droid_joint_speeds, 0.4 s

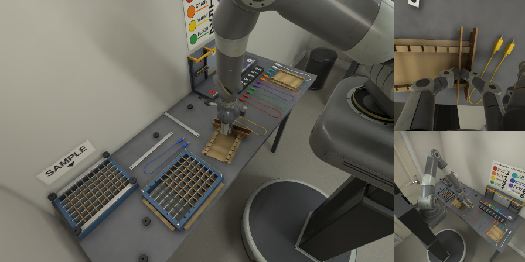R joints -40 54 -31 125 62 20 29, 462 28 844, 2 -15 -99, 16 -97 15, 0, tips 0 -12 175, 30 119 161, 0 9 177, -30 118 162. Torso joints 884. Base. Camera 165 565 1556, 43 -47 -77, -79 -61 -7

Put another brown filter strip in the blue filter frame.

[-0.17, -0.14, -0.21, 0.07, -0.25, 0.17, 0.13, 1.00, 0.000, 0.002, -0.001, 0.000, -0.025, 0.016, 0.000, 0.000, 0.000, 0.000, -0.014, 0.012, 0.000, 0.000, 0.000, 0.000]
